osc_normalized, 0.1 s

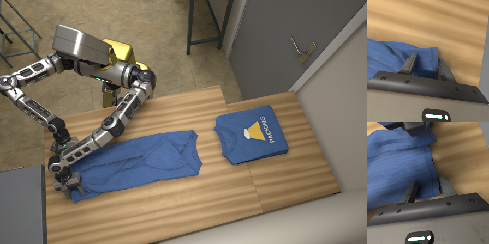R 517 -19 17, 54 37 -76, 52 -85 -5, 55. L 666 66 17, 46 33 -82, 52 -85 -5, 54. Base. Camera 625 562 1223, -37 -8 -93, -29 96 3

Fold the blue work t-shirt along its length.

[-0.005, 0.010, 0.001, 0.002, 0.009, -0.002, 0.09, -0.002, 0.003, 0.000, 0.013, 0.003, -0.001, 0.09, 0.000, 0.000, 0.000]
